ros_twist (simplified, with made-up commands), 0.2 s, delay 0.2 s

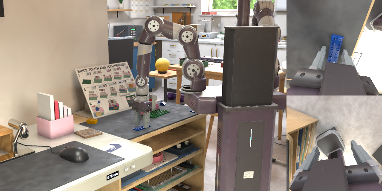R 312 -232 856, 0 0 -100, -33 -95 0, 94. L 124 429 750, 0 0 -100, -80 -60 0, 48. Base. Camera -1666 717 1319, 96 -16 -23, -16 -99 0

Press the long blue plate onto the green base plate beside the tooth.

right_twist: {linear: {x: 0.000, y: 0.000, z: 0.000}, angular: {x: 0.00, y: 0.00, z: 0.00}}
right_gripper: {position: 0.094}
left_twist: {linear: {x: -0.004, y: 0.000, z: -0.003}, angular: {x: 0.00, y: 0.00, z: 0.00}}
left_gripper: {position: 0.014}
cmd_vel: {linear: {x: 0.000, y: 0.000}, angular: {z: 0.00}}
